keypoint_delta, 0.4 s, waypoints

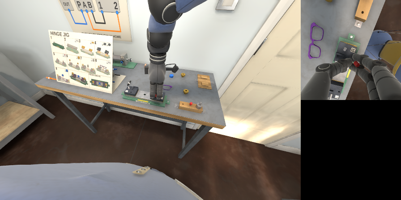R 24 359 357, -1 100 -1, -2 -1 -100, 0, tips 0 -7 174, 15 14 179, -15 5 177. Base. Camera 426, 0 75 66, 100 0 0

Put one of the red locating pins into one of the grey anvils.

R498501503500499505500499496t500505497i500487495m500495497 B500500500
